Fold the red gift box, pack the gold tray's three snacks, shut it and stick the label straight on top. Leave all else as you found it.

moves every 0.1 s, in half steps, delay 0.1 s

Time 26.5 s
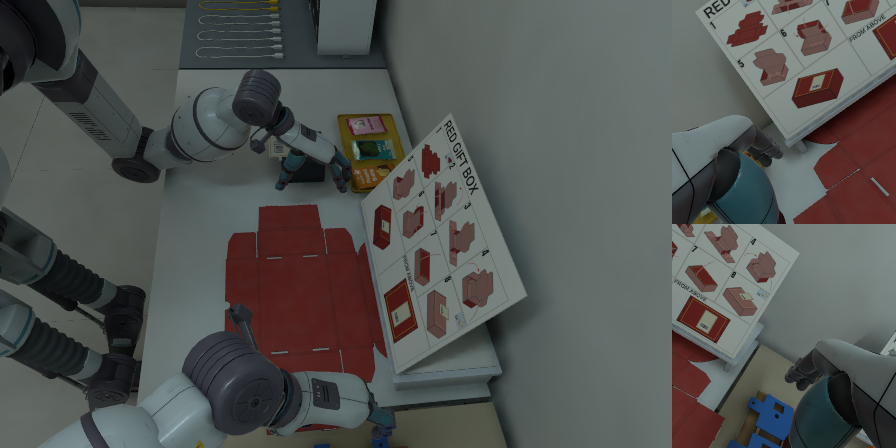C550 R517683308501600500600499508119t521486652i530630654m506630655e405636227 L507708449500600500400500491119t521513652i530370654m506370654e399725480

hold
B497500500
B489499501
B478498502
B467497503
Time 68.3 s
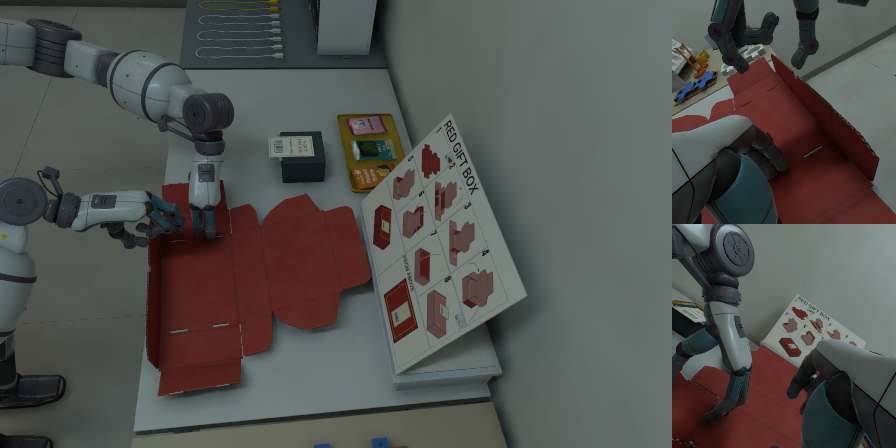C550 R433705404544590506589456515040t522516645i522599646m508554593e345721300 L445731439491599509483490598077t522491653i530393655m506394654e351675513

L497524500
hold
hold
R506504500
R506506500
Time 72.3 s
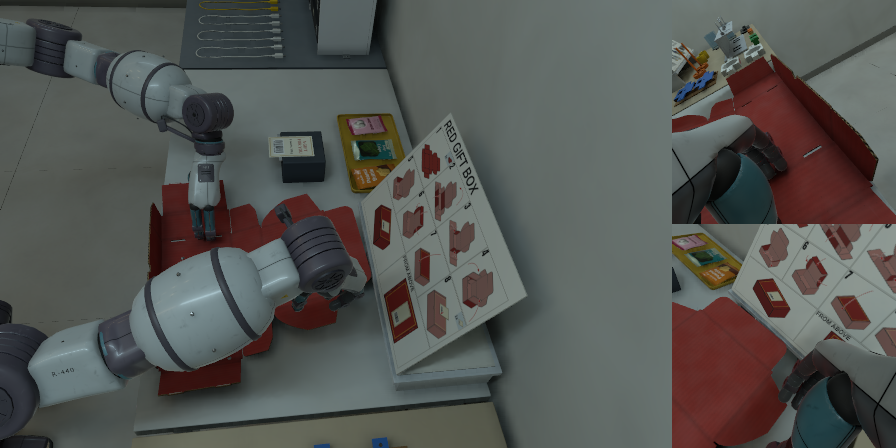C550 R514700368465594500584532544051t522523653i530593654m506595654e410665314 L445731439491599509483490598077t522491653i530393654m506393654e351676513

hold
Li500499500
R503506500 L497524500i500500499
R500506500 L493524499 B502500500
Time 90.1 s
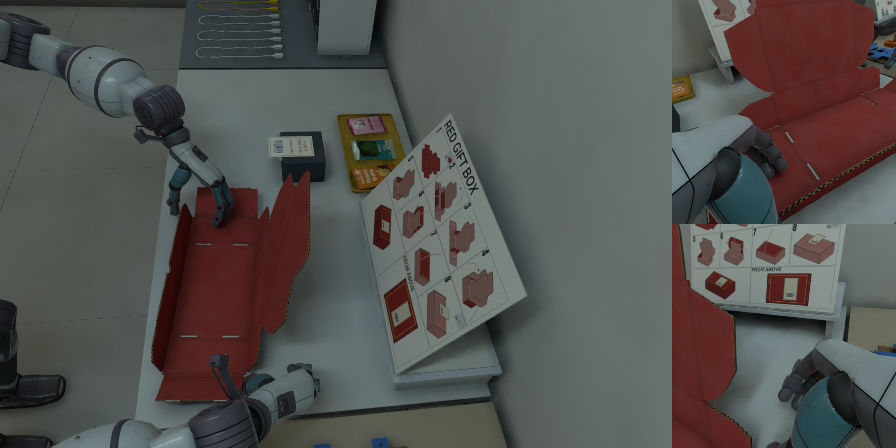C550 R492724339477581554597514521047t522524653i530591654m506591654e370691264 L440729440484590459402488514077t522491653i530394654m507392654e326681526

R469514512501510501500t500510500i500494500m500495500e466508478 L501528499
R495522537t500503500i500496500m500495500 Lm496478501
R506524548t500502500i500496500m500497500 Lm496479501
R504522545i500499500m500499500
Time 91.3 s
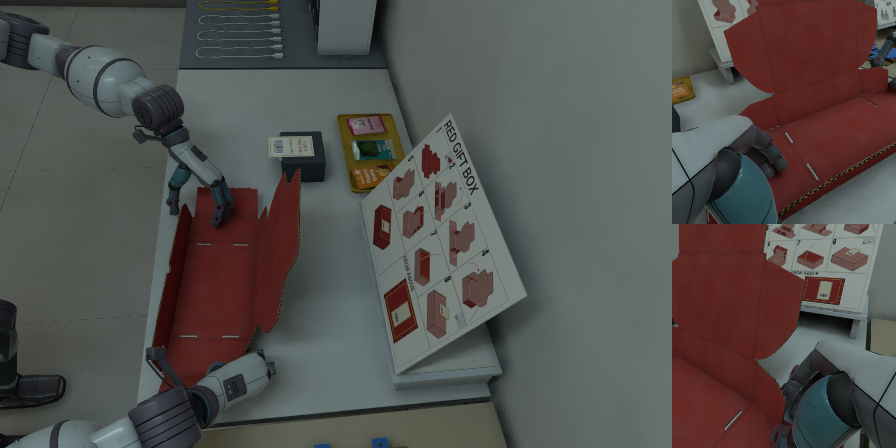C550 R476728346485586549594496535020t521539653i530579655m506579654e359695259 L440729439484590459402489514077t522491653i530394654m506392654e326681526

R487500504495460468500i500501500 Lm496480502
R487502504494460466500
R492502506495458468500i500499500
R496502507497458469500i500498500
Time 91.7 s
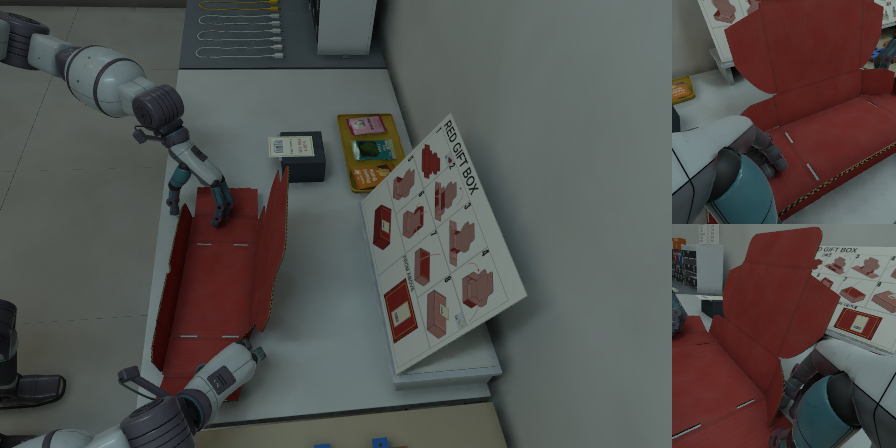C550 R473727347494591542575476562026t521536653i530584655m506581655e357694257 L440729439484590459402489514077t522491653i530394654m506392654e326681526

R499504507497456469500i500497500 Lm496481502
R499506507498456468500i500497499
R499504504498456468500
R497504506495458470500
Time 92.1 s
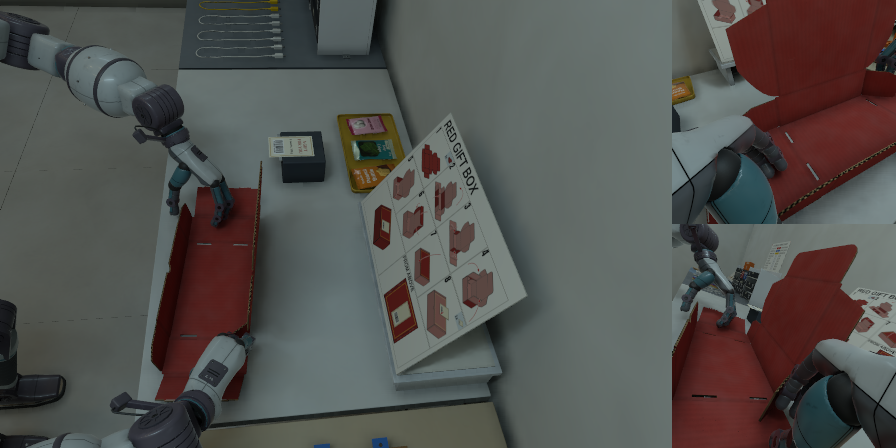C550 R471727348506592539539462584025t521535653i530580655m506581655e359696260 L440729439484590459402489514077t522491653i530394654m506393654e326681526

R499502518488464480500
R498504531480470489500
R501502537476472493500 Lm496481502
R498500540473474493500
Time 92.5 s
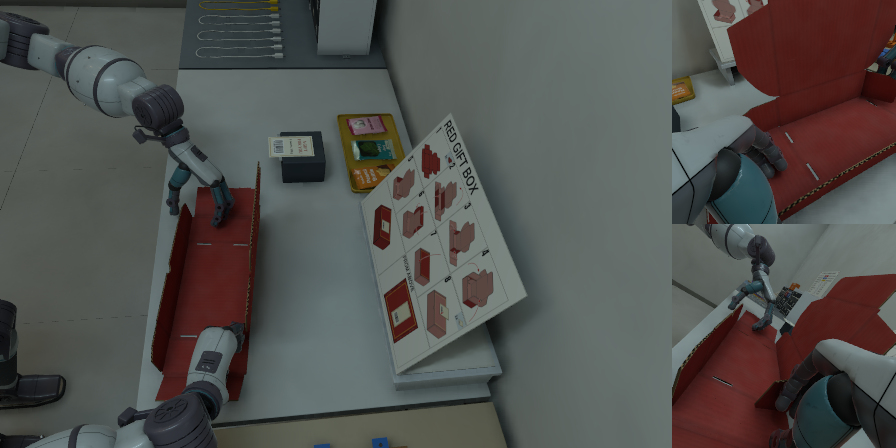C550 R470727352510594532510467594024t521535653i530580654m506580655e367693263 L440729439484590460402489514077t522491653i530394654m506393654e326681526

R497502555467480493500
R498504568464484491500 Lm496481502
R510506568474492489500i500501500m500502500
R522508558487498490500 Lm496482502
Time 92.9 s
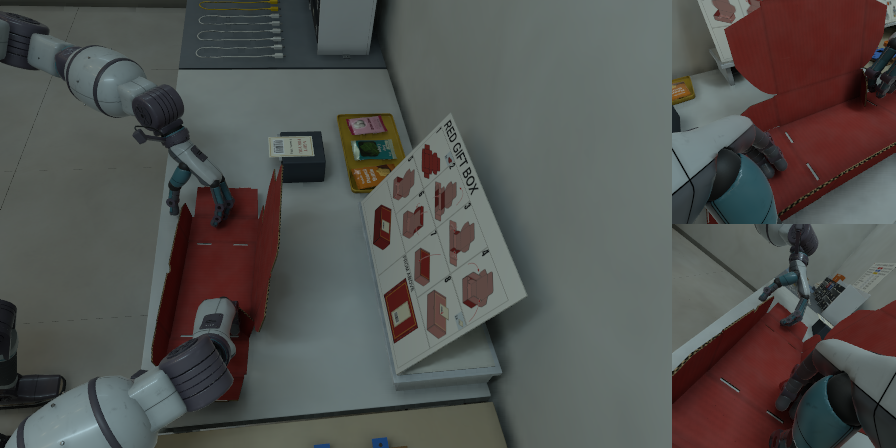C550 R469727361513598513496487599024t521535653i530580654m506580654e375690267 L440729439484590460402489514077t522491653i530394654m506393654e326681526

R528510538
R522504518 L500524500
R496478493499502507500m500501501 L497498506500506511500
R466454481496502516500 L495466511500512511500e519470512
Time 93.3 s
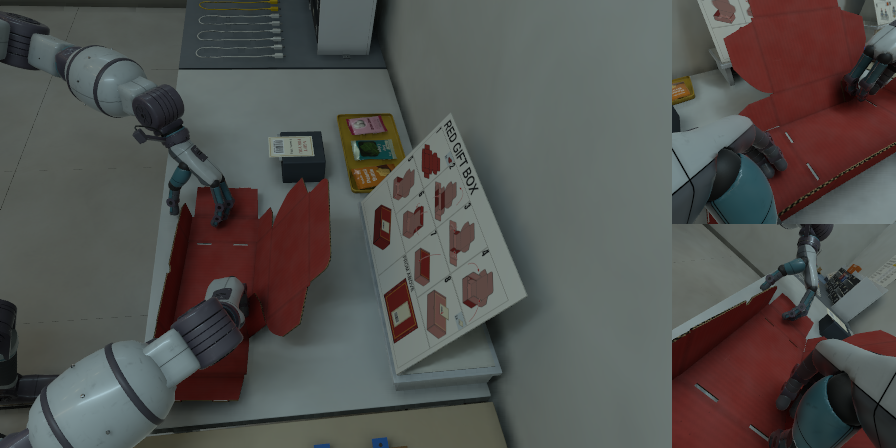C550 R473727369516598508494493600025t521535653i530581654m506581654e381689273 L440729440483590460402488514078t522491653i530394654m506391655e326680527

R448452508485504516500 L496440513499514507500m497488500e520462517
R440464551472504515500 L496426513499514504500m502509499
R438476576463504515500m500499500 L492428517500514503500m503515499
R446478576465506513500 L495432517500514503500m503515498
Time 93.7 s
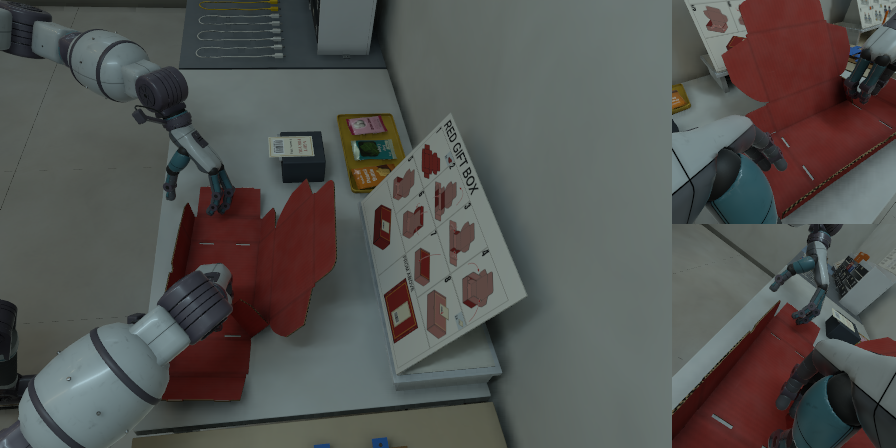C550 R463719371507600496497504600025t521535653i530581654m506581655e384686273 L439718442477589461404485522085t522491653i530394654m502378656e329674530

R468488547478504509500 L499460510
R489498514 L501486501499504501500m501504499
hold
L500500497500500500500
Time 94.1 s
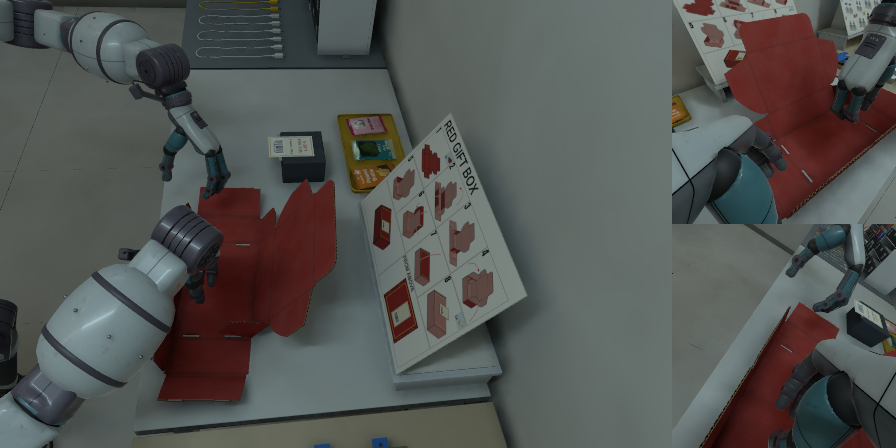C550 R455716382501598478499522598025t521535653i530581654m506581655e391684282 L438708445474589463406484529078t522491653i530394654m505392654e330670532

hold
hold
R499502501 L500504503
R496502501 L500504503
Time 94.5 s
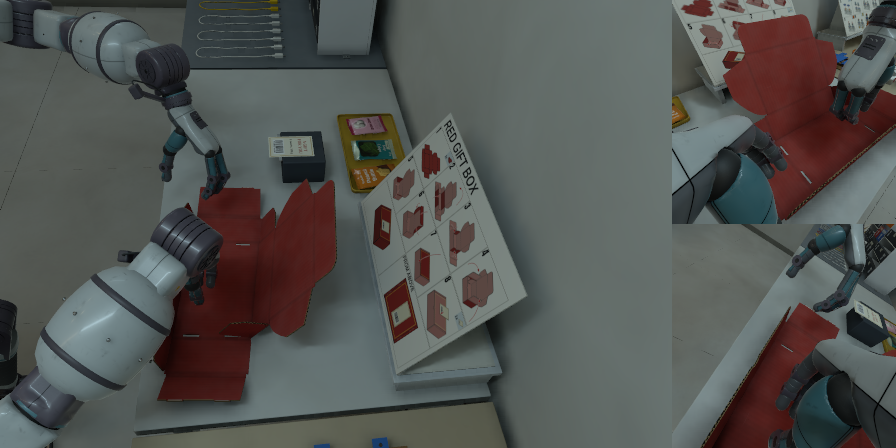C550 R455716381500598479499521598025t521535653i530581654m506580655e391684282 L438708444474589463406484529077t522491653i530394654m506393654e330670532

R496502501 L499504501
hold
R499500501
hold
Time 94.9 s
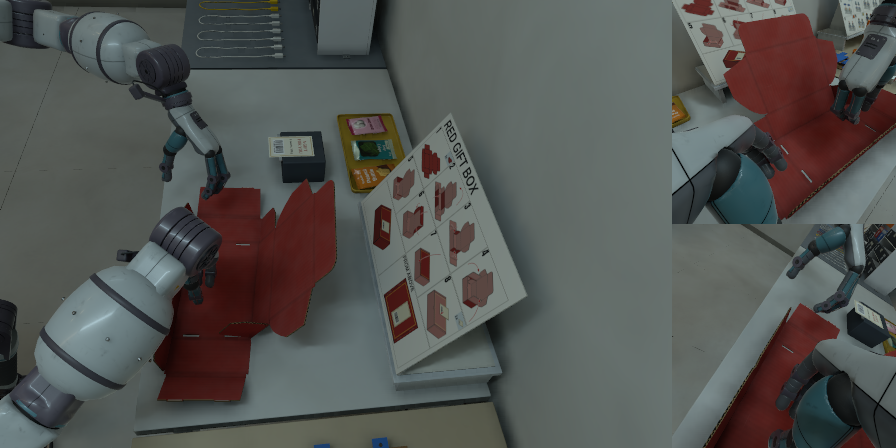C550 R454716381500598479499521598025t521535653i530581654m506580655e391684282 L438709445474589463406484529077t522491653i530394654m506393654e330670532

R497506500 L500502500501504499500t500498500i500503500m500502500
R486528503500502500500 L497498497507522490500t500494500i500506500m500505500
R470550505 L497496494514540483500t500491500i500509500m500508500
R460558504 L496496493515548479500t500489500i500510500m500510500
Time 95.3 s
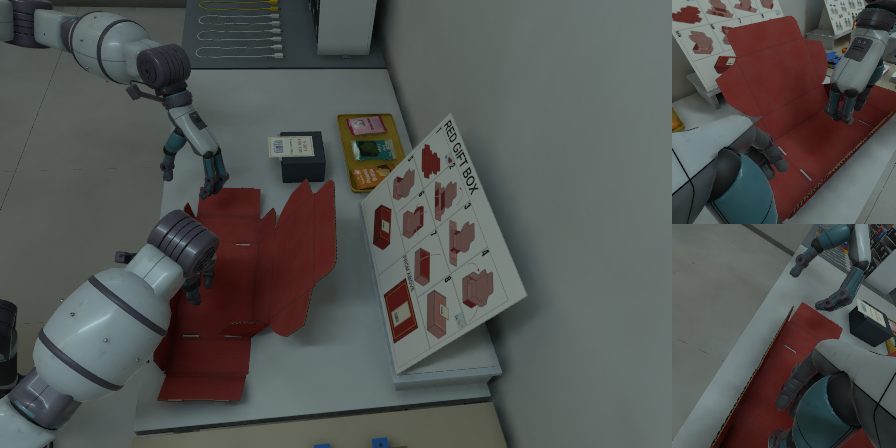C550 R451721382500598479500521598025t521535653i530581654m506580655e388687281 L438708444475593472410489543067t522486653i530400654m506398654e332669531

R460556501 L494496494515550479500t500489500i500511500m500511500
R475554500 L493496496517552480500t500490500i500511500m500511500
R490546502 L493494496515552479500t500491500i500511500m500511500
R500528500 L490498496514550477500t499491500i500510500m500511500
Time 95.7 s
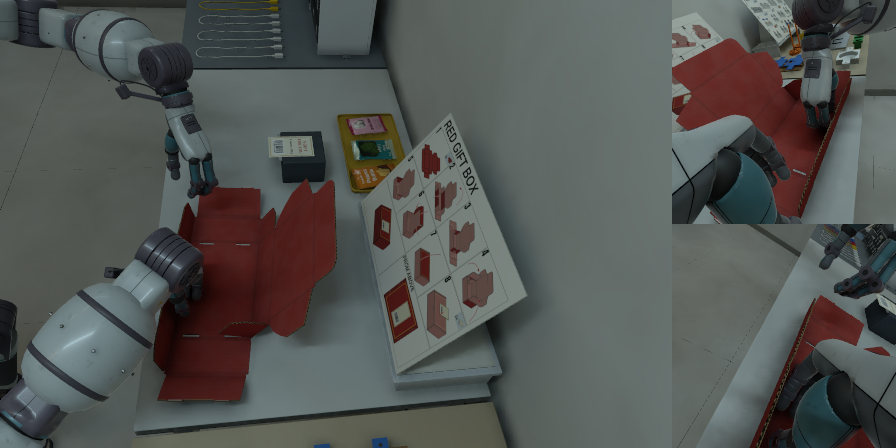C550 R446731383500598480500520598023t521535653i530578653m506579654e383691280 L436707444485599492432495573041t522474653i530413654m506412654e336668530

L484502496514550477500t499491500i500504500m500505500
Ri500505502m500504501 L476506496510552479500t500497500i500503500m500504500
R500520494i500506503 L466508498505552477500t500497500e482488516
Ri500507503m500505501 L458516501502552477500t501495498i500504499m500503499
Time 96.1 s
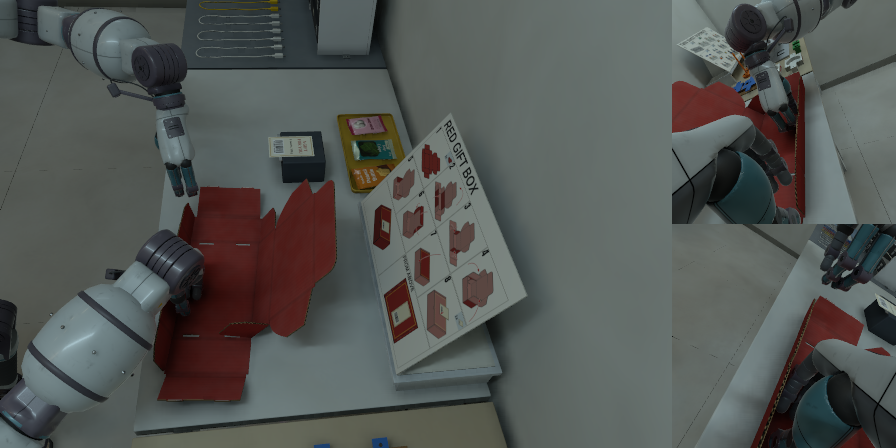C550 R446731383500598481500519598021t521535653i530576653m506578653e383691280 L433708444500600502460498592028t521467653i530419654m506418654e335667531

Ri500508503m499505502 L453528502501550479500t500499500i500501500m500501500
Ri501509503m499505502 L463560498500540483500t500498500i500501500
Ri501510503 L477588495500528489500t500492498i500505499m500503499
Ri501511503 L501584496500516492500t500501500i500499500m500499500
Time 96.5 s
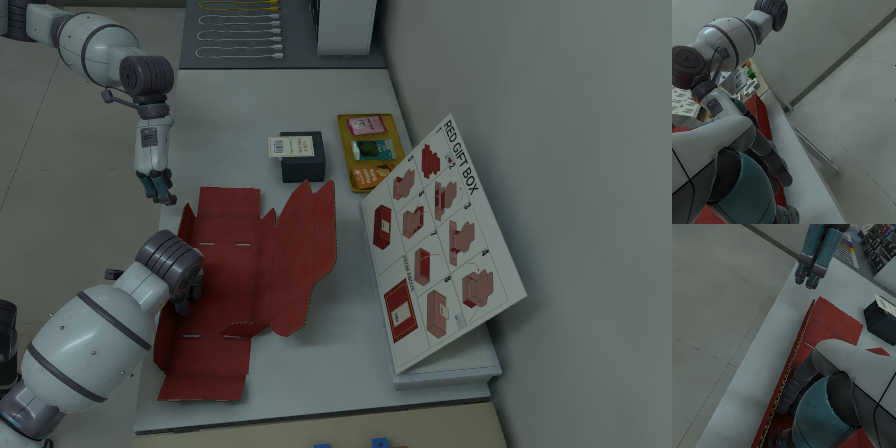C550 R446731383500598481500519598022t521536653i530576654m506580654e383691280 L424720443517599501494500600021t522462652i530422654m506420654e327669534

Ri501512503m500505502 L524562498500506492500t500502501m500499501
L537534502501500493500i500496501m500498501
Ri501513503 L540514502501498493500
Ri501514503 L547502501501500493500
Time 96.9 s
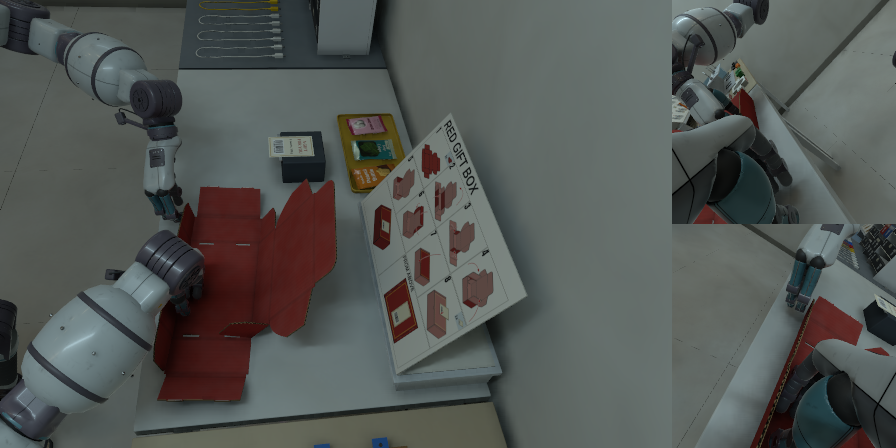C550 R446731383500598481500519598023t521536653i530577654m506580654e383691279 L429729444522598501497500600025t521464653i530420654m506419655e327673531

Ri500514503 L551502496
Ri500515503 L555500489500500503500
L556500485500498508500
Ri501516503 L558498475500498517500m499500500
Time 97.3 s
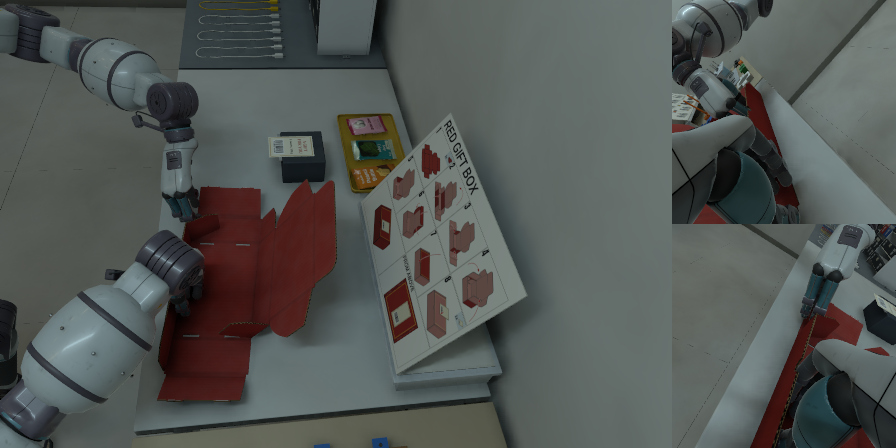C550 R446731383500598481500519598023t521536653i530578654m506581654e383691279 L439729442523597500498500600024t521464653i530419654m506420654e334675527

L553500462500498525500m499499500e585504449
Ri501517503 L544502454498500528500
Ri500518503 L532504450493500527500
L516506446492500517500m500499500
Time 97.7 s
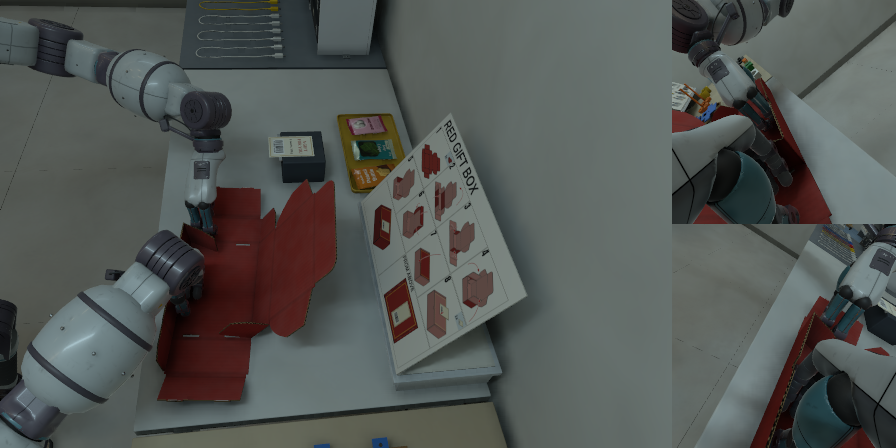C550 R446731383500598481500519598024t521536653i530578654m506581654e383691279 L449729434505600498497502600025t521465653i530420654m505420654e351677516

Ri500518503 L508506446490500504500
Ri500519503 L496506455476500499500
R499524499m500503502 L490504470462498499500
Ri500519503m500502502 L487506487453498499500
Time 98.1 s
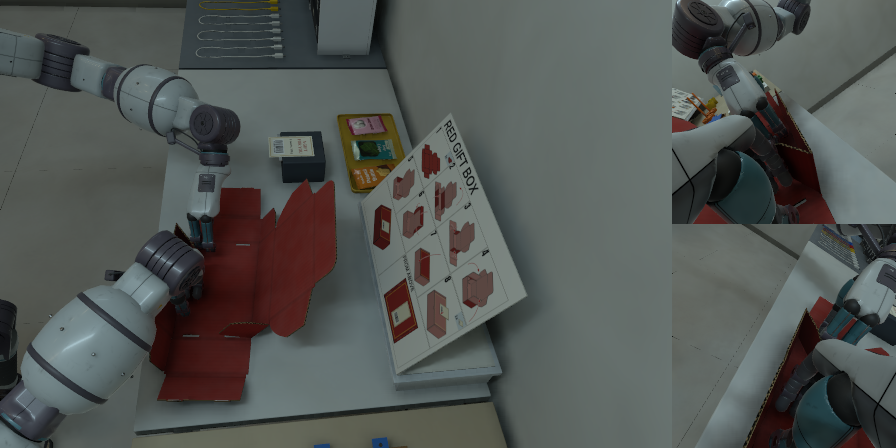C550 R446731382500598481500519598025t521536653i530579654m506582654e383691279 L448730422500598479497521598025t521464653i530420654m505419654e353684509

Ri501520503 L489510497452500498500
L494520500469500498500
Rm500502502 L499526501i501499500
Ri500521504 L500526497t500502500
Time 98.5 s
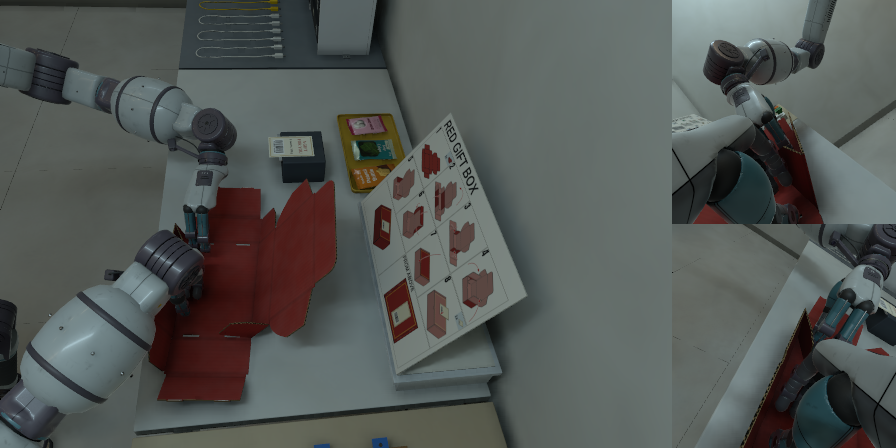C550 R446731383501598481500519598024t521536653i530579654m506582655e383691279 L446731421502591458497542591020t522459652i530419654m505419654e346691506

L501520499t500506501
Ri500522504m500501502 Lt500509502i500500501
Ri501522503 Lt500510502
Ri501523502m500501501 Lt500511502
Lt500513503
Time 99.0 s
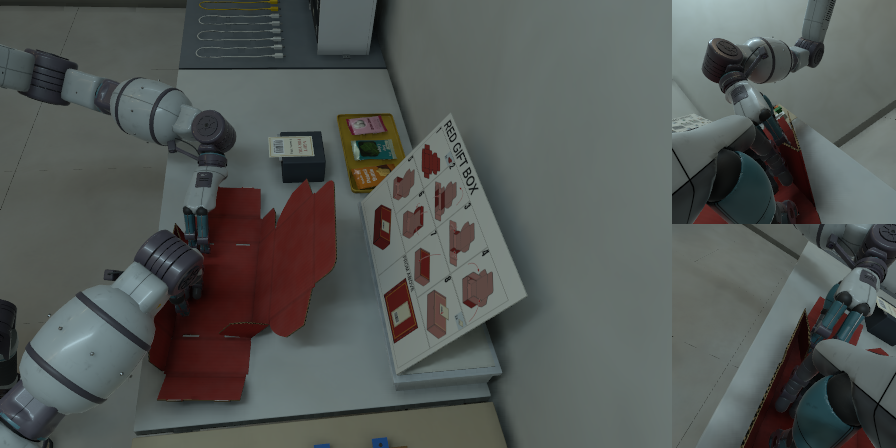C550 R446731382501598481500519598024t521536653i530579655m506581656e383691279 L446731421502591458497542591019t522458652i530419655m505419654e346691506

Rm500501500 Lt499514503
Ri501523503 Lt499515503
Lt499515503i500500499
Lt500516503
Rm500500501 Lt500517503
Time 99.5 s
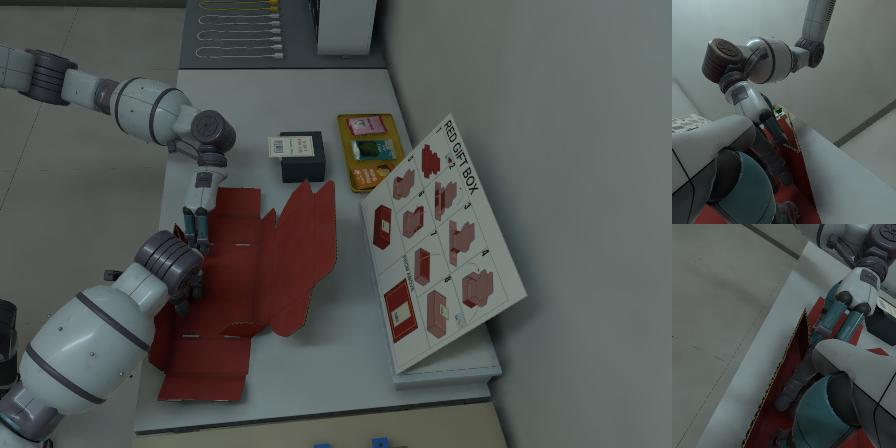C550 R446731382500598481500519598025t521536653i530580655m506582655e383691279 L446731421502591458497542591020t521460652i530420655m505419654e346691506

Rm500499500 Lt500518503
Lt499519503i500499500
hold
Lt499520503
Ri501523503 Lt499521504
Li500499501
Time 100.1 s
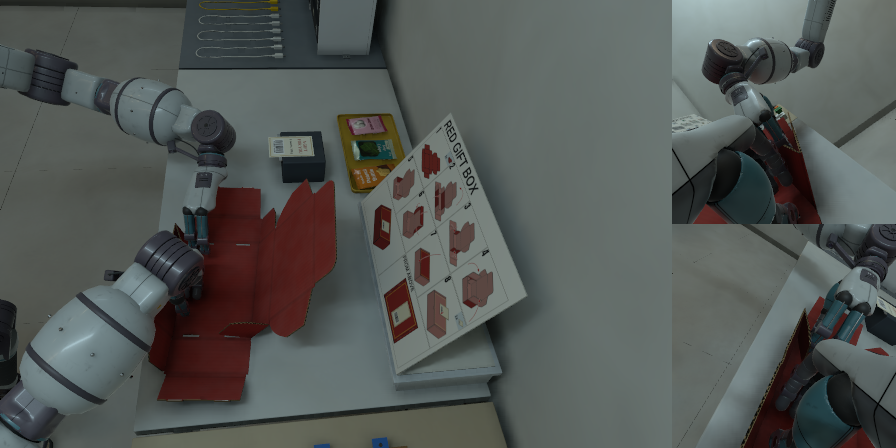C550 R446731382500598481500519598025t521535653i530580655m506581655e383691279 L446731420502591458497542591021t522461652i530420654m505419654e346691506

Ri501523502 Lt499522503
Li499499501
Lt499522502
L501522504t499523502
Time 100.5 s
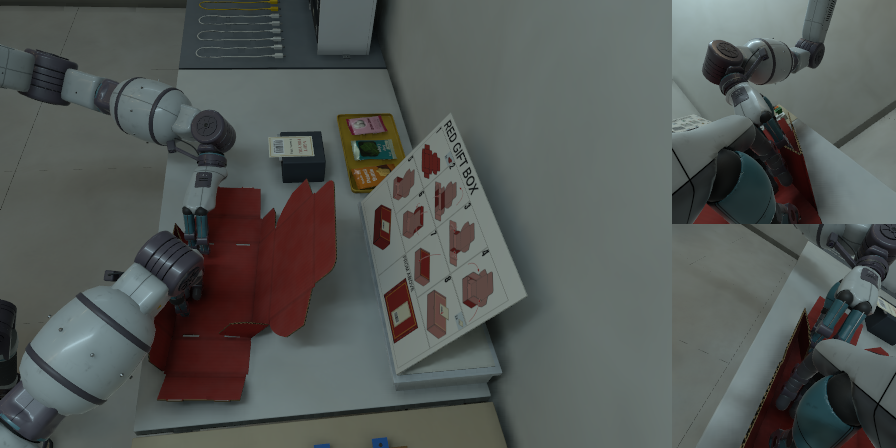C550 R446731382500598481500519598025t521535653i530581654m506581655e383691279 L446731420502591458497542591023t521462653i529419655m505419654e346691506

Ri501522503m500500499 L501508504i500499500e499496504
L506494506501500501500t499523502e504488510
L516478512518500501500t500522502i501499500
L526462519535500501500t499518501
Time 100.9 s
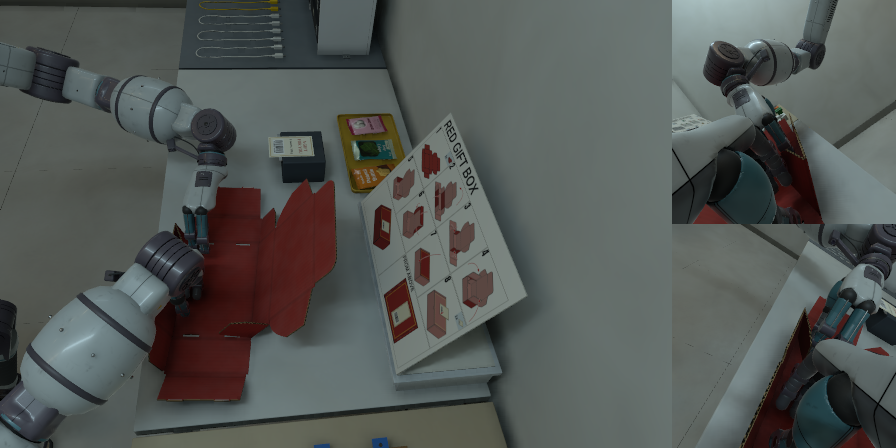C550 R446731382500598481500519598025t521535653i530581654m506581654e383691279 L447729420501592460497540592033t521472655i529419655m505419654e347690507

L526438517540500502500t500500499
L516424512537500502500t500485498i500501499
Ri500523504 L486426506527500501500t501482498
L452442501516500501500t500487499
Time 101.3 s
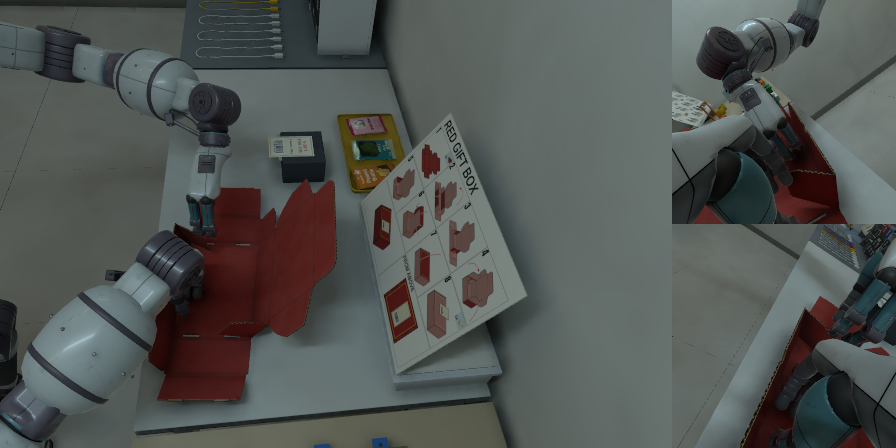C550 R446731382500598481500519598025t521535653i530581654m506581654e383691279 L450715424501599487496513599035t521475654i530419654m505419654e357678511

L424470498t500493499
L411494494i500500501e446494542
L408514492e438500541
L418526493
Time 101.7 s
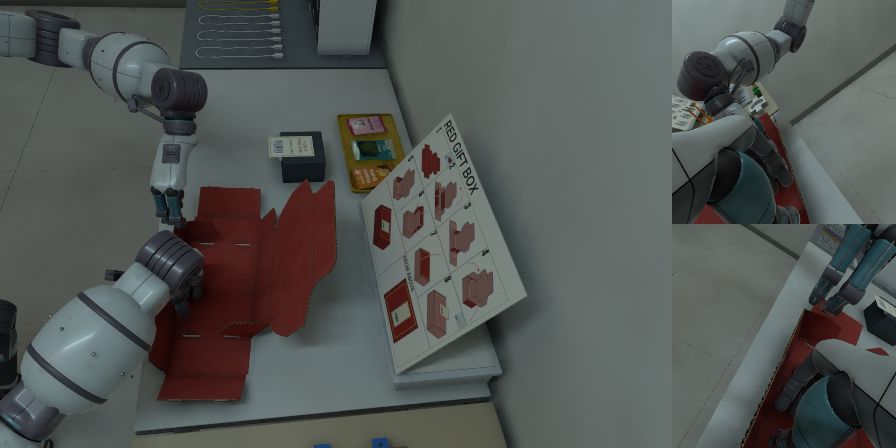C550 R446731382500598481500519598025t521535653i530580655m506581654e383691279 L430709423501600492496508600025t521465653i530419655m505419654e347673522

L446558495
L480580498
Ri500523502 L514562500
L540524502
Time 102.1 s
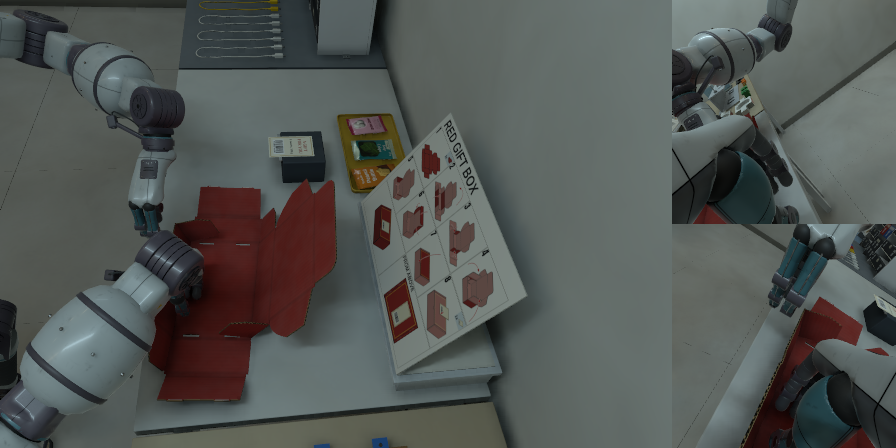C550 R446731382500598481500519598025t521535653i530580655m506581654e383691279 L424722422500600492496508600025t521465653i530420655m505419654e340678522

L552504503
R500520500 L543504505
R506486500 L497492517500498500500
R513448501 L455476535500494500500
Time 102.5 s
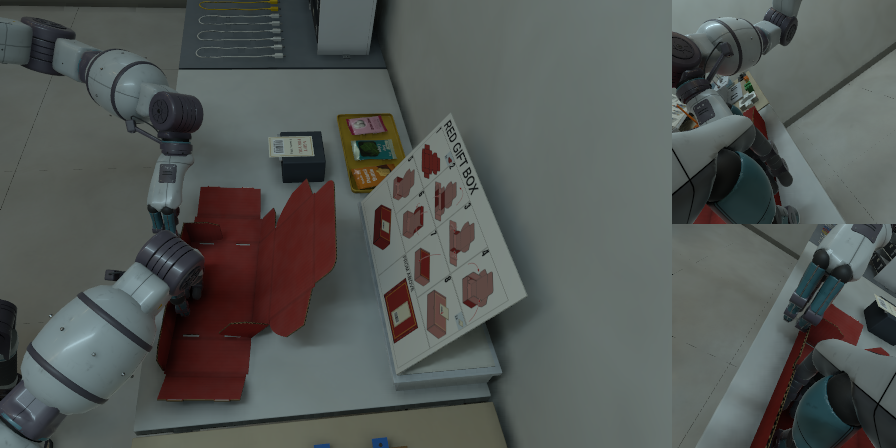C550 R446729382499598480500520598031t521535653i530593657m506581654e384690279 L430721424500600491496509600025t521465653i530420655m505419654e343678521

R518416504i500506500 L457464562500488500500
R523406502500500500500i500484499 L480460581499482501500e447452555
R538422489503498506500i500480498 L507462585500474506500
R558442475507494513500i500484498 L527466579500468511500
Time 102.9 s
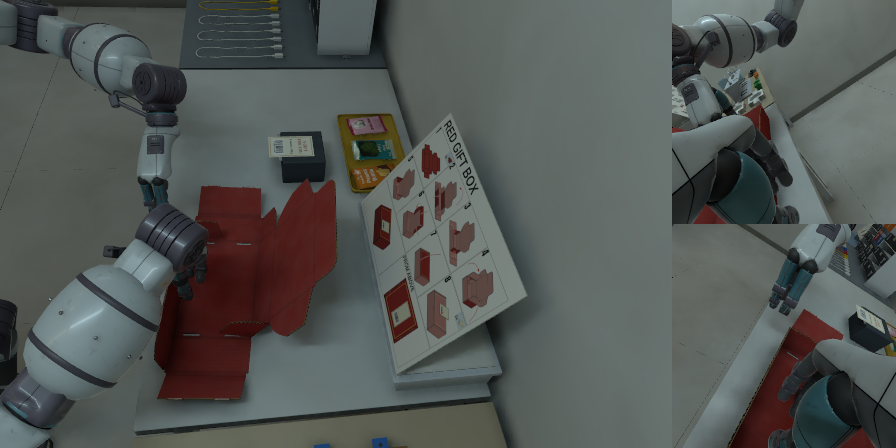C550 R451711382499598481499519598029t521535653i530588656m506581654e391684281 L425712440500600491482509598025t521465653i530420655m505419654e332669532

R571466458516488521500i500493498 L546476561499462518500
R575488445522484527500 L562486543498456523500
R575500439523484528500 L570494526498454526500
R575502442522484527500 L571498519499454527500
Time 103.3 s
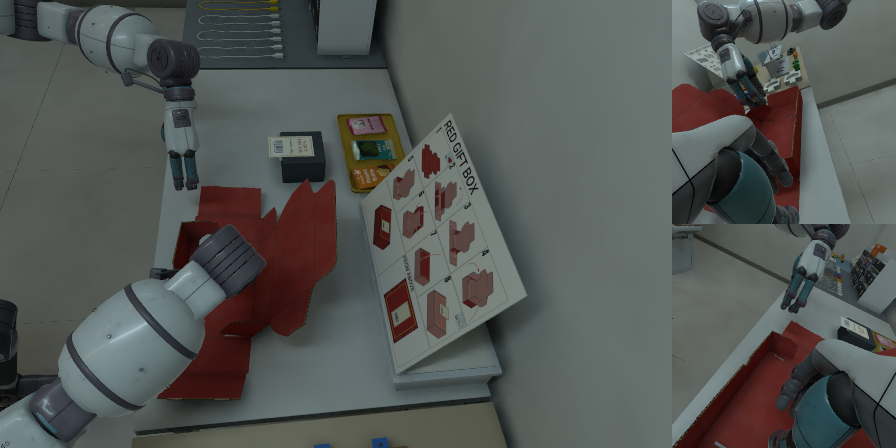C550 R467706371483598494486503599025t521535653i530581654m506581654e397678284 L436708450487598487451505587025t521465653i530420655m505419654e335666532

R574502444520484528500 L570500514499456527500
R570502448519486527500 L567500514499458524500
R543502467512490514500 L544502509500472514500
R514502488501496504500 L514502503501490504500
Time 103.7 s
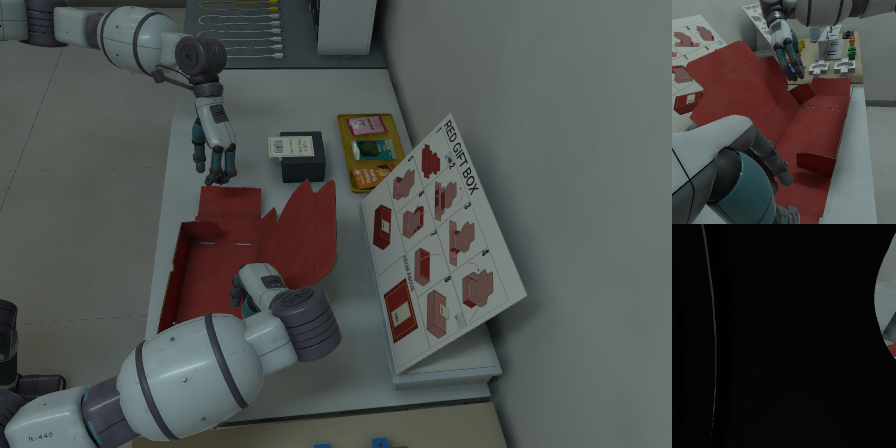C550 R480705362466594506477485596025t521535653i530581654m506581654e406671294 L449707453474595480429495570025t521465653i530420655m505419654e343666528

hold
hold
hold
hold
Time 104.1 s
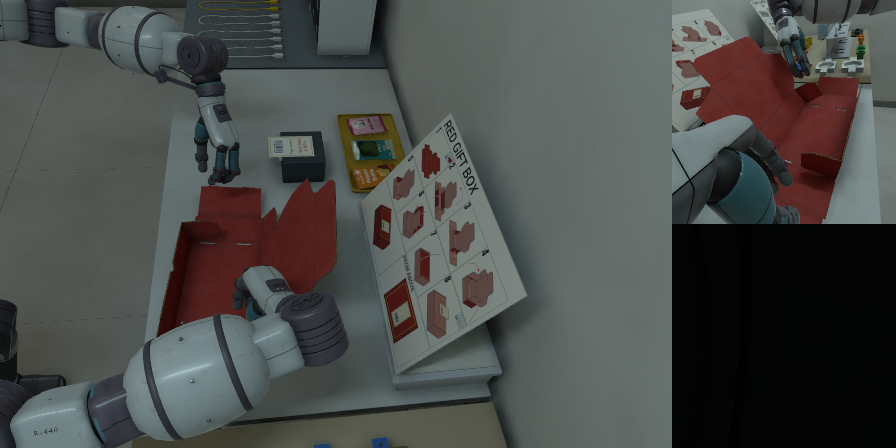C550 R480705362466594505476487596025t521535653i530581654m506581654e407670295 L449707453475595481428495569025t521465653i530420655m505419654e343666528

R503504500 L504504499
R503504497
L500502497
hold
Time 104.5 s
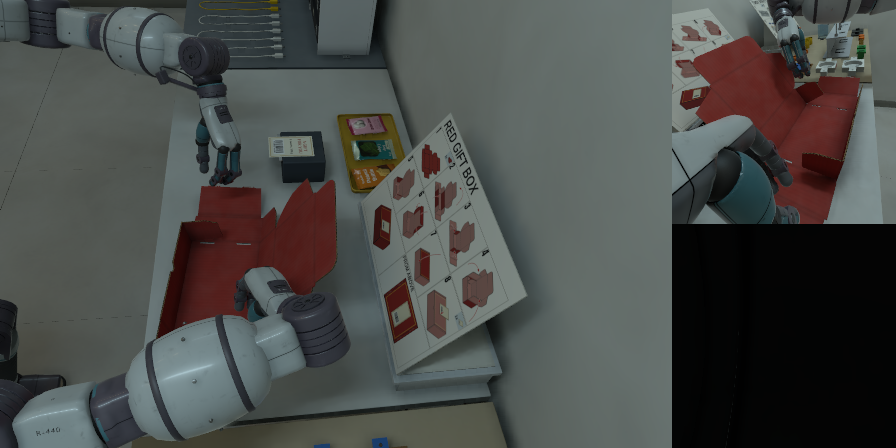C550 R480706361466594504476487596025t521535653i530581654m506581654e407670295 L449707452475595481428495570025t521465653i530420655m505419654e344667528

hold
hold
R490522504499502499500t500497500i500503500m500503501 L527510509493478507500t500504500i500496499m500497500e506500497
R482544507497506500500 L554518516488456516500t500507500i500493499m500493500
R479556507496508501500 L563522519485450519500t500510500i500490500m500490500
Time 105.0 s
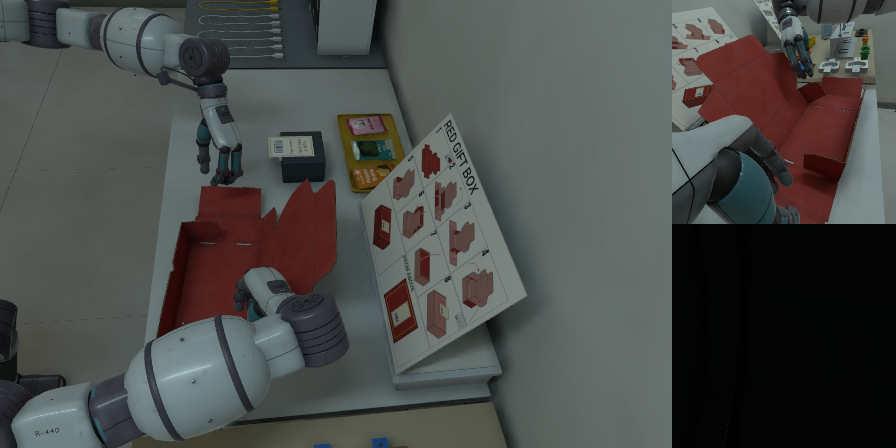C550 R480707362466594504477487596026t521535653i530581654m506581654e406671294 L452708453474594477424495565026t521465653i530419655m505418654e344667527

R482550507497506500500m500501500 L564524517485448519500t500510500i500489500m500490500
R483546506499504499500e483518489 L568532513485448516500
R484540502 L572542509486448512500
R486538500 L575554500486454509500i500499500
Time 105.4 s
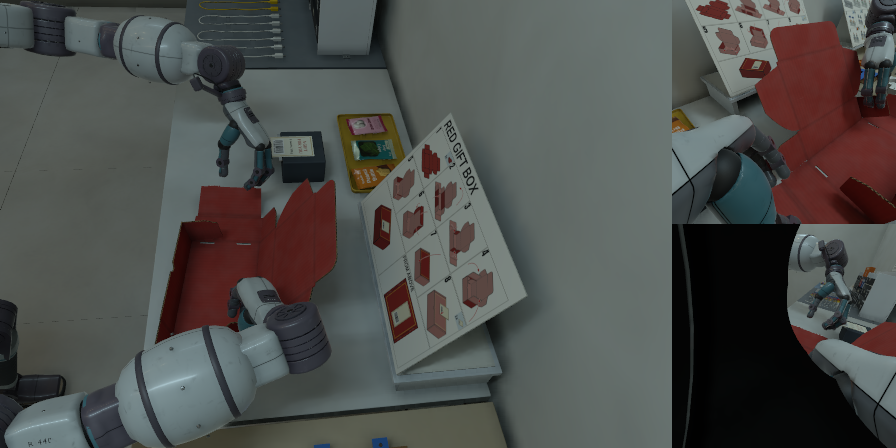C550 R475719363466594503481490598031t521533653i530584654m506584655e401677292 L468714456475585454405488529050t521477653i530406654m505407654e349671522

R487538502 L571562493487462504500
R493522502 L544542492494476500500
L515516495
R499498501500500500500
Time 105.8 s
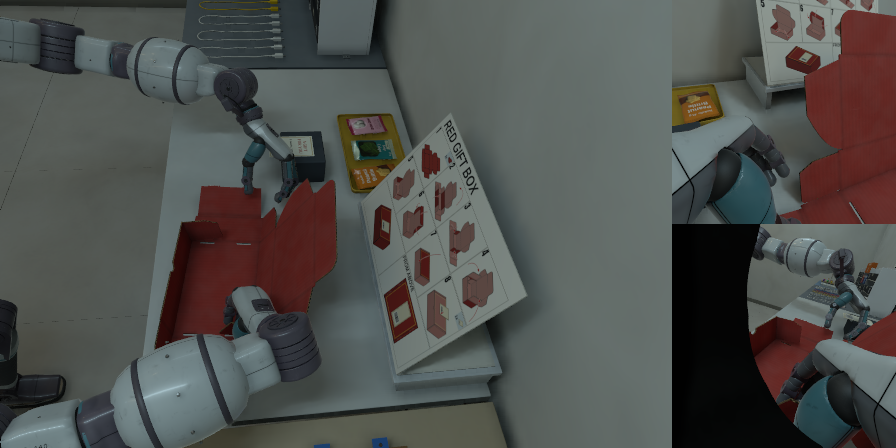C550 R473726363466594504482490598031t521533653i530584654m506584655e399680292 L480724455483580443402485508052t521478653i530406654m505406654e352676516

R497500500
hold
hold
R501498499 L500498500
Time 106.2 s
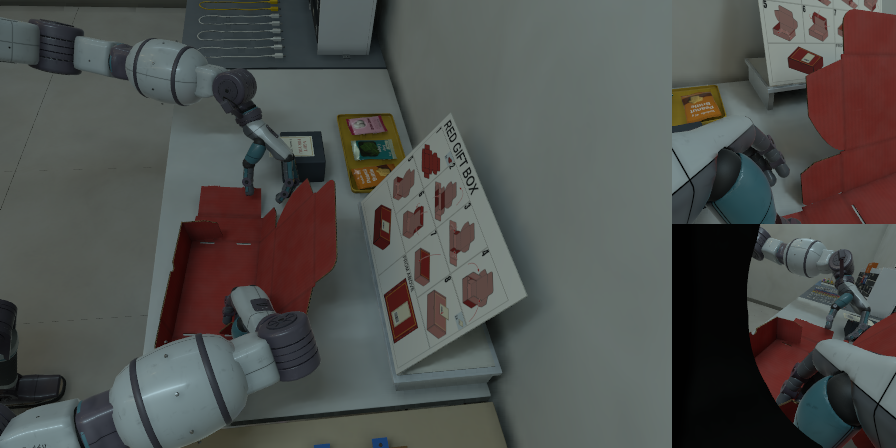C550 R473725363466594504482490598031t521533653i530584654m506584655e399680292 L480724455484581443401486507052t521478653i530406654m505406654e352676516

L500496500
hold
hold
hold
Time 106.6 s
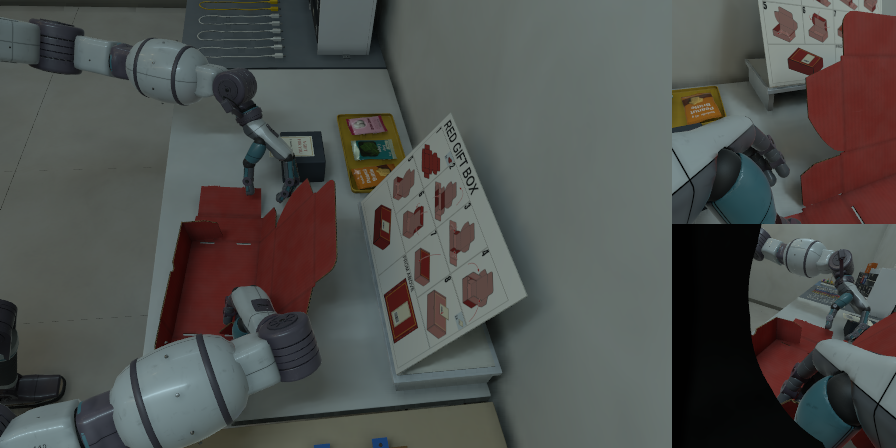C550 R473725363466594504482490598031t521533653i530584654m506584655e399680291 L480723455484581443401486507052t521478653i530406654m505406654e352676516

Rt500503500i500499500m500498500
Rt500506500i500496500m500495500
Rm500495500
Rt500505500i500495500m500494500
Rt500505500i500495500m500494500
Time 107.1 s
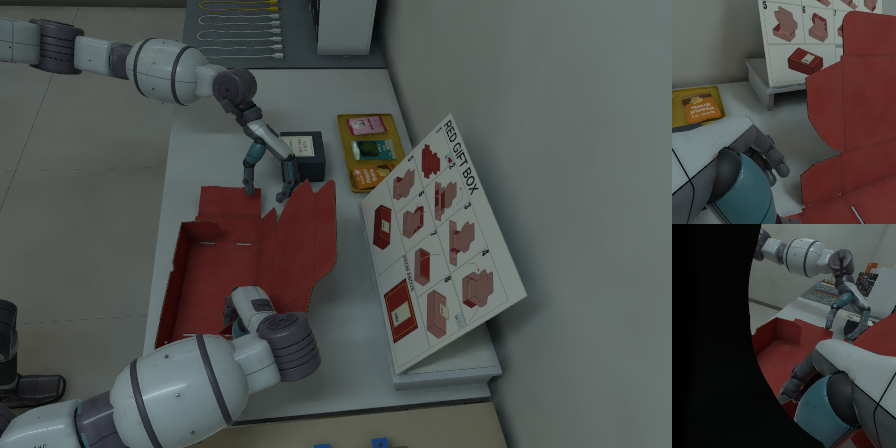C550 R473725363466594504482490598023t521537653i530581654m506580655e399680291 L480723455484581443401486507052t521478653i530406654m505406654e352676516

Rt500505500i500495500m500494500
Rt500505500i500495500m500494500
Rt500505500i500495500m500494500
Rt500505500i500495500m500494500
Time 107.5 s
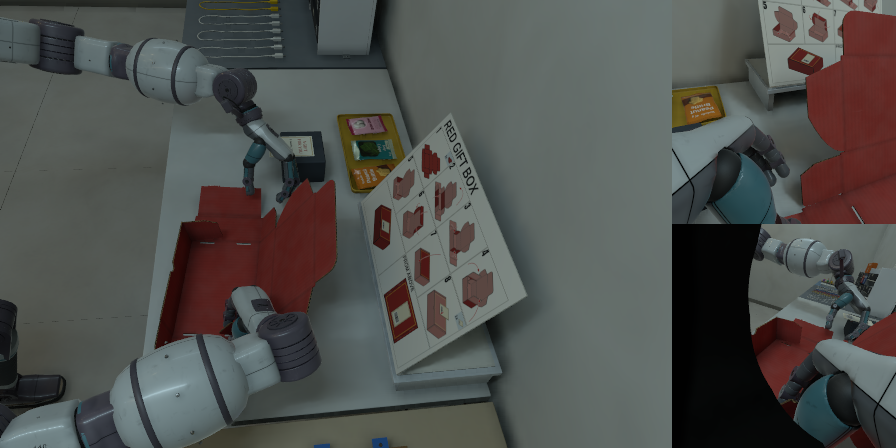C550 R473725363466594504482490598009t521544654i530574655m506572655e399680291 L480723455484581443401486507052t521478653i530406654m505406654e352676516

Rt500505500i500495500m500494500
Rt500505500i500495500
Rt500500499i500495500m500499499
R500500500t500503498i500499499m500497498
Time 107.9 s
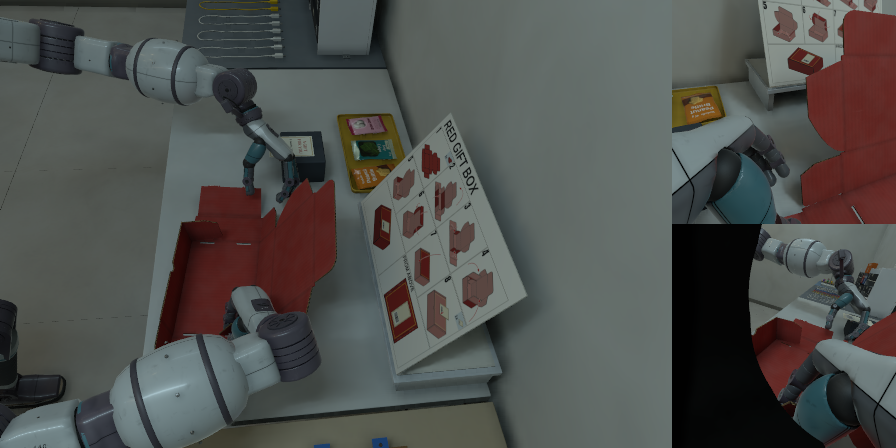C550 R473725363466594504481490598000t521547654i530568655m506568656e399680291 L480723455484581443401486507052t521478653i530406654m505406654e352676516

Rt501507498i500498499m500495498
Rt501512497i500497498m500495498
Rt501512497i500495498
Ri500494498m501495498
